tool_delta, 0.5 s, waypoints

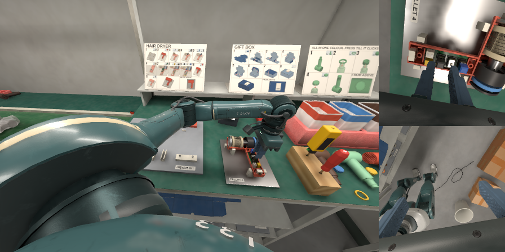R 394 147 -138, 0 100 0, 68 0 -73, 110. L 277 407 332, 0 100 0, 7 0 100, 22. Base. Head 47 39. Camera 521, 0 63 78, 100 0 0

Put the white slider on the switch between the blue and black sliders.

R500500500 L678567483501501544500 B500500500
